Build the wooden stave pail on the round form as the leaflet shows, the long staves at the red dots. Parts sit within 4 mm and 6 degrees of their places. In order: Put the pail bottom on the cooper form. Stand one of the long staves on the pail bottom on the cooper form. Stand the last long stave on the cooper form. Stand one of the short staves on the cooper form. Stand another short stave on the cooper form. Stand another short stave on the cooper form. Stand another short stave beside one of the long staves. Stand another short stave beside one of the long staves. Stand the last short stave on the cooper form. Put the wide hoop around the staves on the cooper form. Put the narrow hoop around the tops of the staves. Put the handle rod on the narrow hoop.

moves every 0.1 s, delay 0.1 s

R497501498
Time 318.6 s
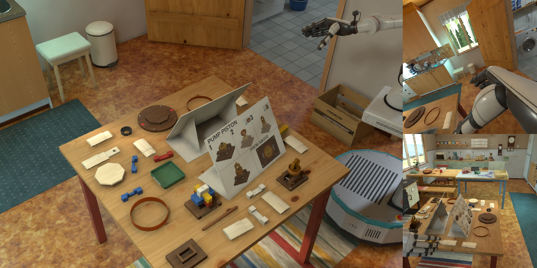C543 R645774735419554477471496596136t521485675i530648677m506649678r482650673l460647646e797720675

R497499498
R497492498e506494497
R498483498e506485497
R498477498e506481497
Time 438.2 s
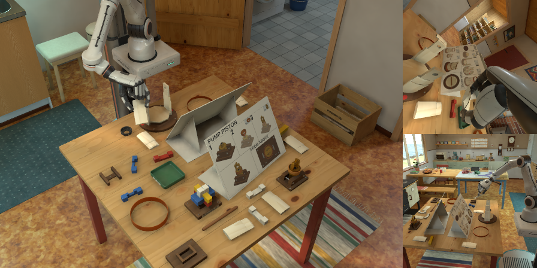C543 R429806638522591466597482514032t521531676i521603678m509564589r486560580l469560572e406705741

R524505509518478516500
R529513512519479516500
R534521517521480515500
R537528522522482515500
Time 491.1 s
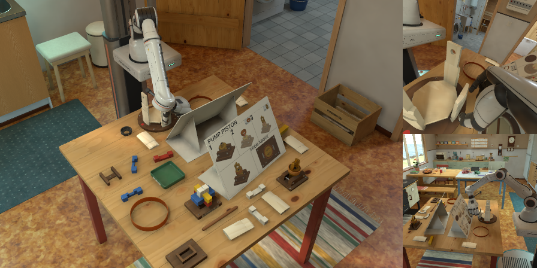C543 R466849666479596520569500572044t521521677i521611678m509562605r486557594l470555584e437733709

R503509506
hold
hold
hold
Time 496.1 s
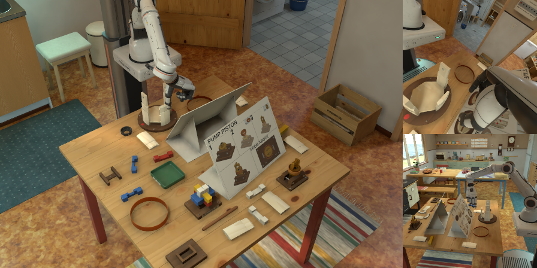C543 R471816657485599499566511574044t521521676i521611678m509562605r486557594l470555584e435716723

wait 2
R500499501
B499503500
B496511500
B492523500
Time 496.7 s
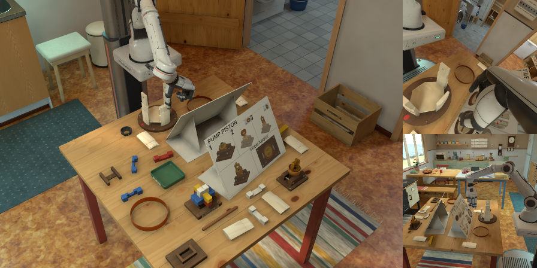C543 R471816658485599499566511574044t521521676i521611678m509562605r486557594l470555584e435716723

B487534500
B484543500
B481551500
B479557500
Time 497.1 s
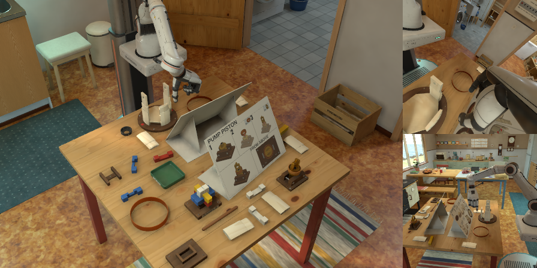C543 R480816672485599499566511574044t521521676i521611678m509562605r486557594l470555584e443716736

B478558499
B478559499
B480555500
B482550500
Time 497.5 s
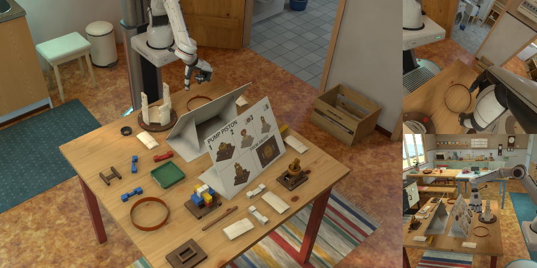C543 R494816696485599499567511574044t521521676i521611678m509562605r486557594l470555584e457716759

B484544500
B487535500
B492523501
B497510500
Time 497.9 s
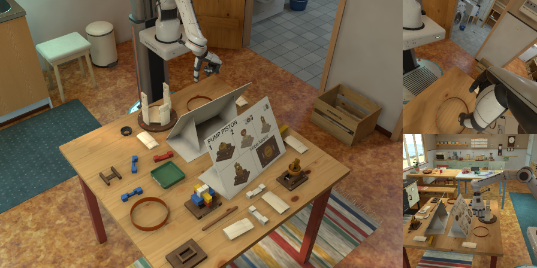C543 R505816712484599499566512574044t521521676i521611678m509562605r486557594l470555584e468716777

R498500499
hold
hold
hold
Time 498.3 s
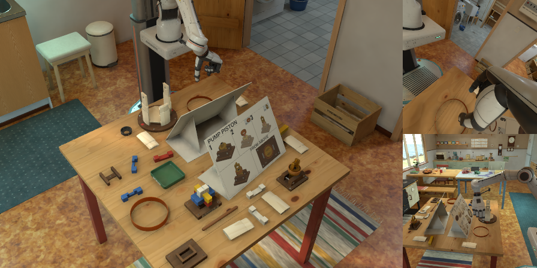C543 R505816713484599499567511574044t521521676i521611678m509562605r486557594l470555584e469716779

B500501499
B500504496
B500508490
B500514482
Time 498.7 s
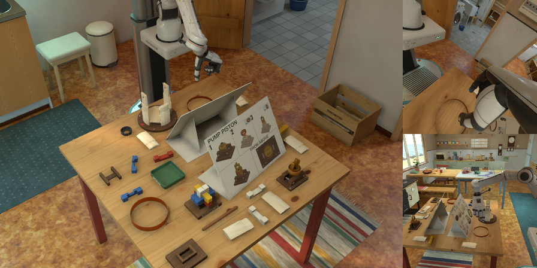C543 R505816713485599499567511573044t521521676i521611678m509562605r486557594l470555584e470716779

B500520475
B501526469
B501531463
B501535457
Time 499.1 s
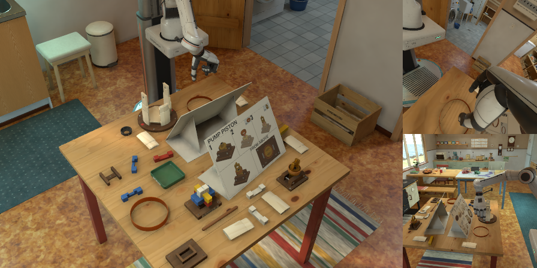C543 R501816714485599501573511567044t521521676i521611678m509562605r486557594l470555584e471716783

B502540452
B502545446
B502548442
B503552437
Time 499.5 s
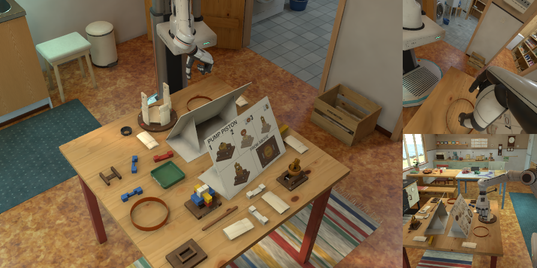C543 R495816717485599503583511555044t521521676i521611678m509562605r486557594l470555584e476716789

B504555432
B504559427
B504561426
B504563424
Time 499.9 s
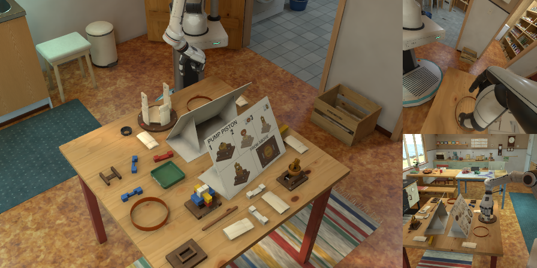C543 R487816723486599506593511536044t521521676i521611678m509562605r486557594l470555584e484717797

B505565421
B505566419
B505567417
B505568416
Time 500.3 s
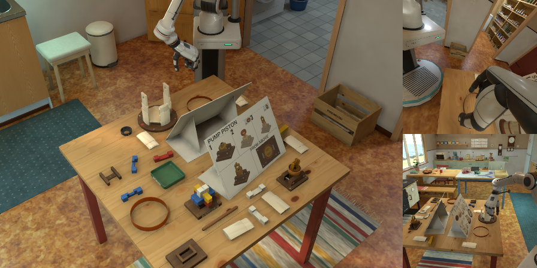C543 R480816731488599509599511513044t521521676i521611678m509562605r486557594l470555584e495716803

B505568417
B505569417
B505566419
B505565420
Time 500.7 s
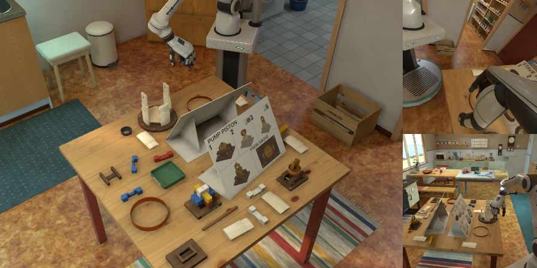C543 R476816741491599512599511487044t521521676i521611678m509562605r486557594l470555584e508717808

B504564422
B504562425
B504558429
B503555432
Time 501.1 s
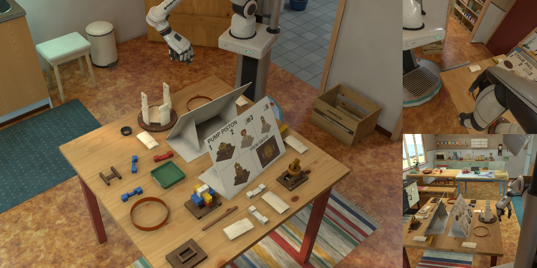C543 R473816751494599514593511465044t521521676i521611678m509562605r486557594l470555584e521717808

B503553434
B503549440
B502545446
B501541450
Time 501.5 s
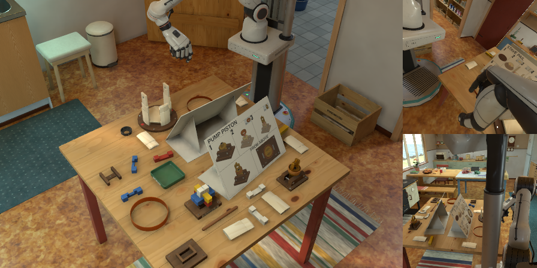C543 R473816760497599515584511447044t521521676i521611678m509562605r486557594l470555584e531716807

B501536456
B501531462
B501526468
B501520476
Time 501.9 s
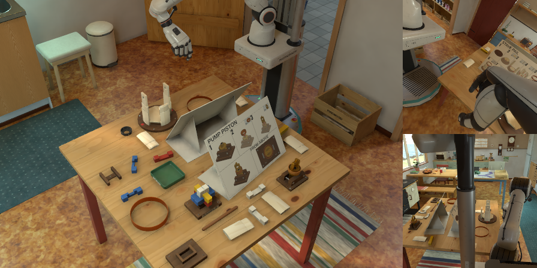C543 R474816765499599515577511437044t521521676i521611678m509562605r486557594l470555584e538716804

B500515482
B500510488
hold
hold
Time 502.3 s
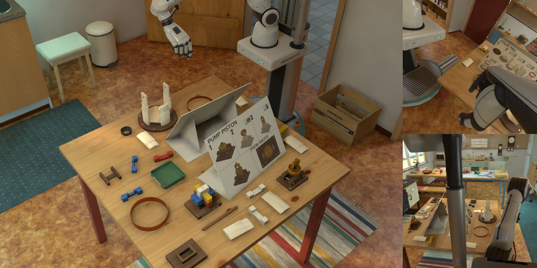C543 R475816767499599515574511433044t521521676i521611678m509562605r486557594l470555584e541716803

hold
hold
hold
R505499497499502501500t500501500i500499500
R511499493498504503500
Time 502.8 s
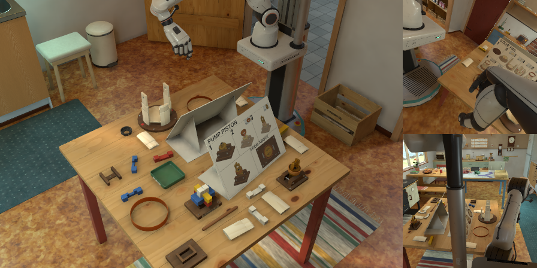C543 R475816767499599515574511433044t521521676i521611678m509562605r486557594l470555584e541716803

R519498488497507506500
R525499483495509508500
R528500480494511509500
R527501480493512510500
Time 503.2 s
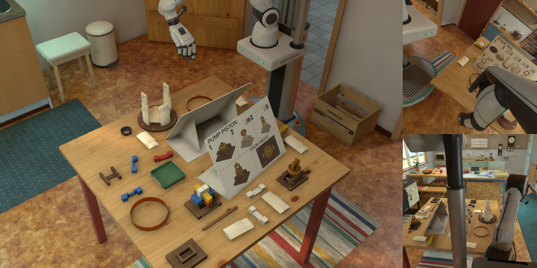C543 R480816763495599513567513427043t521522676i521610678m509562605r486557594l470555584e551709804

R525503481493511512500
R523504483493511512500
R521505484493511512500
R518505486494510513500
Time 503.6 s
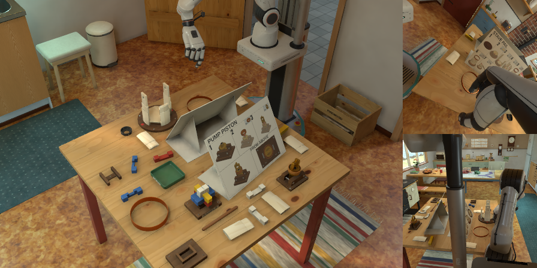C543 R491818752478597506549516414043t521522676i521610678m509562605r486557594l470555584e568700808

R516505486495511513500
R514504487495511513500
R512504488495511512500
R511504489496512511500
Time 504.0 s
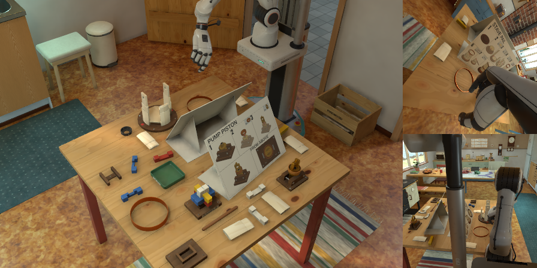C543 R497821746461592505530517406043t521522676i521610678m509562605r486557594l470555584e583696812

R510505491497513511500
R510505492498514510500
R511505494499514508500
R511504494499513508500
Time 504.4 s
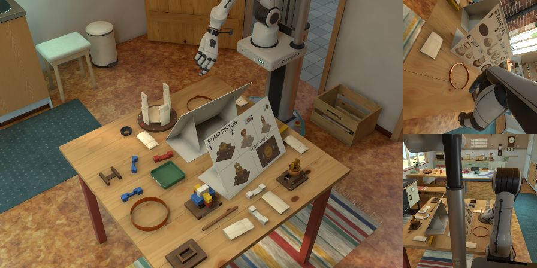C543 R500823742448585511507517402043t521522676i521610678m509562605r486557594l470555584e590695814

R509501493498511506500
R508500496499508503500
R508501499501507502500
R508503500502507502500
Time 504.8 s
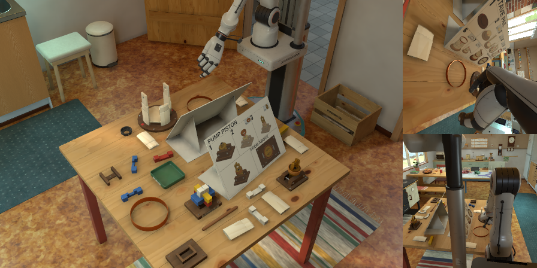C543 R504825740444581519488515402043t521522676i521610678m509562605r486557594l470555584e592694814

R509504498501508502500
R514506497501512503500
R520508497502516503500
R525510497503517503500
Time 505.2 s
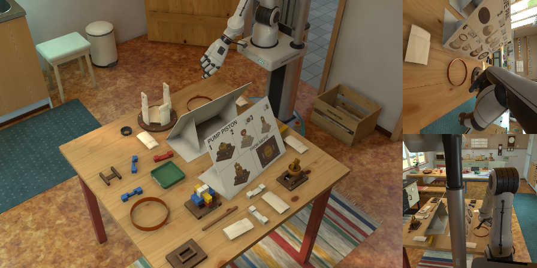C543 R509827740445578529473516405043t521522676i521610678m509562605r486557594l470555584e592695812

R529511496504518503500
R533511494504518503500
R536511492505517504500
R539512489505517506500
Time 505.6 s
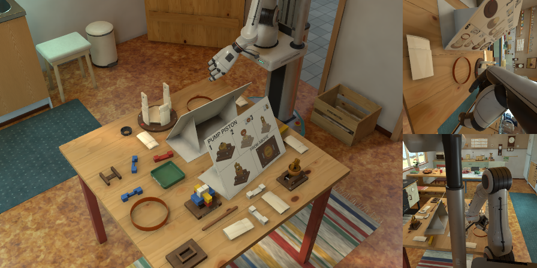C543 R522831739452574547448519417043t521522676i521610678m509562605r486557594l470555584e591696802

R541513484504516507500
R544515478504515508500
R543519472503514510500
R539523466502511512500
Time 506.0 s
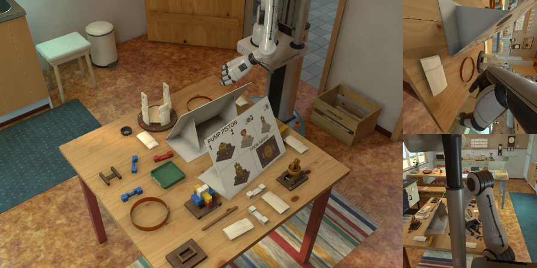C543 R540836733458566562427516433043t521522676i521610678m509562605r486557594l470555584e594703781

R533526463501508512500
R524528467500505509500
R514528476499503506500
R506521486499501504500
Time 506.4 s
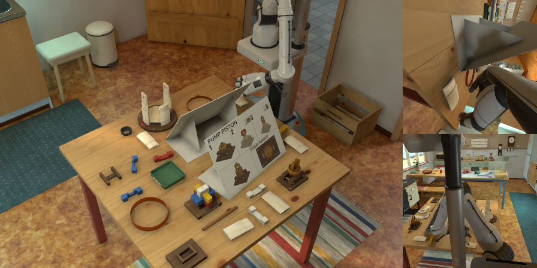C543 R555847718456558569417504444043t521522676i521610678m509562605r486557594l470555584e603720756

R501513494
hold
hold
R499499501
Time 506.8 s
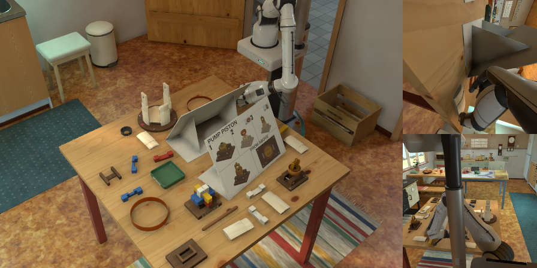C543 R557853715455556569417500445043t521522676i521610678m509562605r486557594l470555584e605728750

R499500501
hold
R500502501499500500500
R499504501
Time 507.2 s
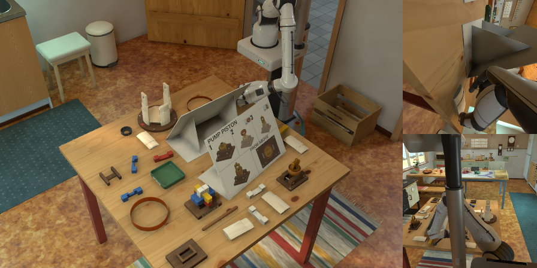C543 R557853715455557569417500445043t521522676i521610678m509562605r486557594l470555584e605728750

R499505501
R499505501
R499505501
R499504501499500499500
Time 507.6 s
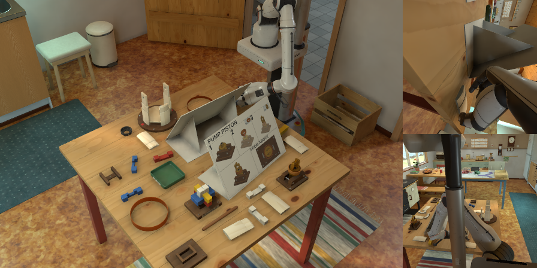C543 R556856715455557568417500445043t521522676i521610678m509562605r486557594l470555584e605729749

R500504500
R500505501
R500505501
R500505501
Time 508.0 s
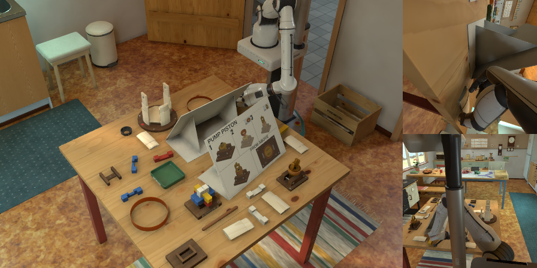C543 R556858715455558568417500445043t521522676i521610678m509562605r486557594l470555584e605730748

R500505501
R500499501
Rt503500500
hold
